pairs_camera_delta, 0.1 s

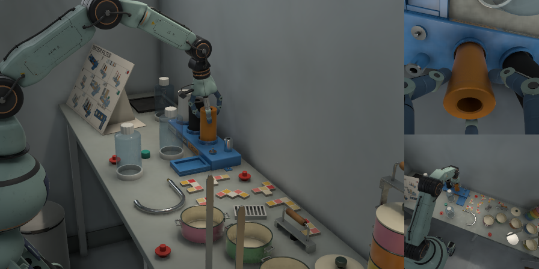R 21 -70 1798, 14 86 49, -10 -48 87, 55, tips 0 -38 146, 29 16 146, -31 18 146. Base. Camera 777, 1 -92 -39

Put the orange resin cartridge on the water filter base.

position x=+0 y=-16 z=-7 rotation rx=+0.1 ry=+0.0 rz=+0.0 grip=+15 thumb thumb_x=+0 thumb_y=-8 thumb_z=+0 index index_x=+10 index_y=+6 index_z=+0 middle middle_x=-8 middle_y=+5 middle_z=+0 | base forward=+0 left=+0 turn_left=+0.0
